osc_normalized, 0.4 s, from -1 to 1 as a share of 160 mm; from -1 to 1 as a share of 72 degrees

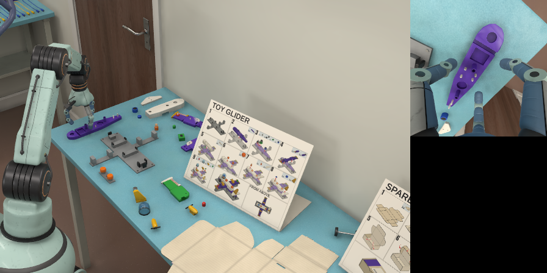R 449 299 47, 0 0 -100, 25 97 0, 83, tips 0 -50 147, 43 25 147, -43 25 147. Base. Camera -774 -1222 1300, 65 49 -57, 60 -80 0

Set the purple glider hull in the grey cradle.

[0.005, -0.003, -0.144, 0.000, 0.000, -0.007, -0.17, 0.000, 0.000, 0.000, 0.000, 0.000, 0.000, 0.000, 0.000, 0.000, 0.000, 0.000, 0.000]
